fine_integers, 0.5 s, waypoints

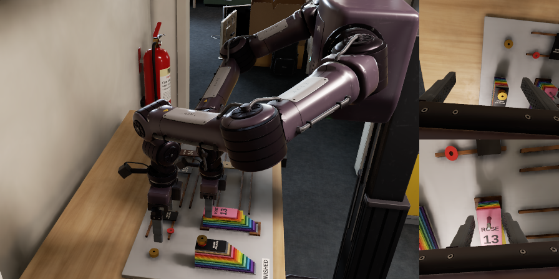R 379 59 819, 0 0 -100, 2 -100 0, 48. L 466 267 934, 0 0 -100, 2 -100 0, 110. Base. Camera 262 1047 1632, 11 -86 -50, -99 -14 3
37863,5864,81932,-31414,-289,40,4810,46645,26695,93424,31396,353,39,11000,0,0,0

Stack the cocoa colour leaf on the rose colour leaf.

40686,-425,85869,-31405,-285,24,4810,46644,26676,93431,31400,352,41,11000,1,-6,2
